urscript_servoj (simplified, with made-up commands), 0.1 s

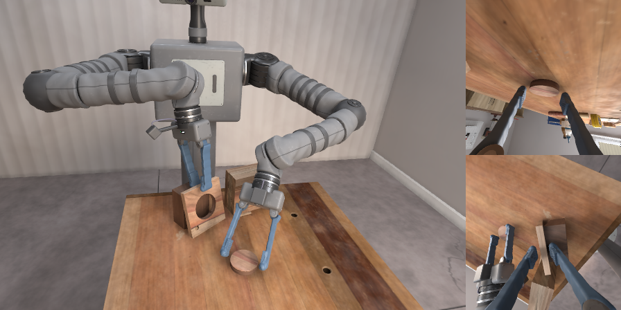R joints 91 25 -83 108 -130 105 -80, 504 -6 124, 19 16 -97, -75 -61 -24, 26. L joints 75 40 -88 102 -148 57 -150, 664 88 28, 61 -36 -71, 50 87 0, 76. Camera 1138 -24 533, -88 13 -46, 13 99 5
right: servoj([1.5801, 0.4369, -1.4419, 1.8784, -2.2681, 1.8312, -1.3896])
right: rq_move(201)
left: servoj([1.3154, 0.7046, -1.5415, 1.7827, -2.5794, 0.9880, -2.6182])
left: rq_move(99)

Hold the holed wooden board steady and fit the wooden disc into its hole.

right: rq_move(254)
left: rq_move(181)
